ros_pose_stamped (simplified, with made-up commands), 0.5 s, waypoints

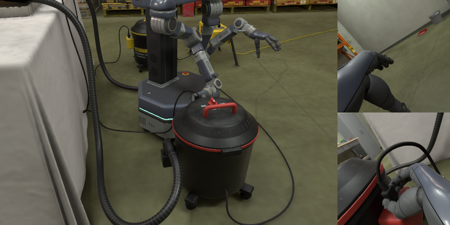R 317 -222 309, 66 -71 -26, -69 -70 16, 20, tips 21 29 124, 23 65 126, 7 63 125, -10 43 56, -22 42 51. L 436 233 499, 54 -13 -83, -82 14 -56, 96, tips 15 12 123, 21 -106 124, 4 -106 125, -13 -107 122, -28 -104 102. Camera 964 -1218 1015, -55 65 -52, 77 64 -1
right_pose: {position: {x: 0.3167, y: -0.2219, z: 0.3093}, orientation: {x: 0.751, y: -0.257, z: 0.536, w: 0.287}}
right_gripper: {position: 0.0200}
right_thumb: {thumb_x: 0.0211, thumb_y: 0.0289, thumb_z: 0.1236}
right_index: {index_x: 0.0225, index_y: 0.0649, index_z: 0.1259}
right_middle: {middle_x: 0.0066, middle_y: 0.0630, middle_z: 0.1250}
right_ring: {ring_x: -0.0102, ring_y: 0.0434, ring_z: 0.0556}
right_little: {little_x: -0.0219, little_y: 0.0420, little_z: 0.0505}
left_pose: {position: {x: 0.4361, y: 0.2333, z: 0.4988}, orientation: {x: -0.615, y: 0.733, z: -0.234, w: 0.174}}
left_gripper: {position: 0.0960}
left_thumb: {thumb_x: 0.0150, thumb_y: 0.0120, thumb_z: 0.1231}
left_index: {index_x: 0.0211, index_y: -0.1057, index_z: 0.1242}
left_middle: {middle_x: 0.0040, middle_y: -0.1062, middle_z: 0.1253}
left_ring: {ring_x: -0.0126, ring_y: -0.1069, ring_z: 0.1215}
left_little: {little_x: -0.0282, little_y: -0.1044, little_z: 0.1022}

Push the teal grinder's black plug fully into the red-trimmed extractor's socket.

right_pose: {position: {x: 0.3166, y: -0.2221, z: 0.3190}, orientation: {x: 0.756, y: -0.244, z: 0.533, w: 0.291}}
right_gripper: {position: 0.0052}
right_thumb: {thumb_x: 0.0202, thumb_y: 0.0648, thumb_z: 0.1071}
right_index: {index_x: 0.0205, index_y: 0.0428, index_z: 0.1175}
right_middle: {middle_x: 0.0054, middle_y: 0.0459, middle_z: 0.1170}
right_ring: {ring_x: -0.0103, ring_y: 0.0437, ring_z: 0.0554}
right_little: {little_x: -0.0213, little_y: 0.0411, little_z: 0.0511}
left_pose: {position: {x: 0.4362, y: 0.2332, z: 0.4980}, orientation: {x: -0.614, y: 0.733, z: -0.234, w: 0.174}}
